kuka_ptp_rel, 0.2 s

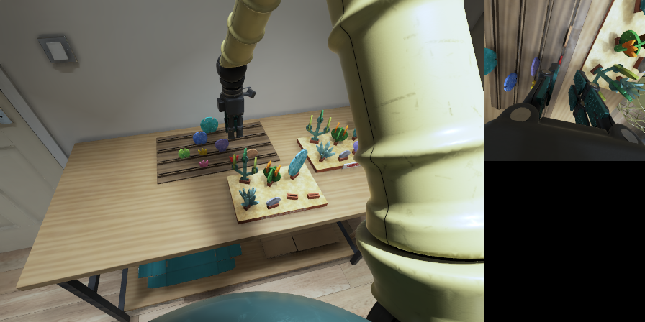R joints 139 2 2 100 -4 -39 96, 766 -221 182, -1 0 -100, -100 6 1, 29. Torso joints 651. Base. Camera 126 -27 701, 66 -23 -71, -33 -94 0

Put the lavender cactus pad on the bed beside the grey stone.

PTP_REL {A1 -4.40, A2 -0.95, A3 0.14, A4 -5.97, A5 0.92, A6 -1.53, A7 0.29}
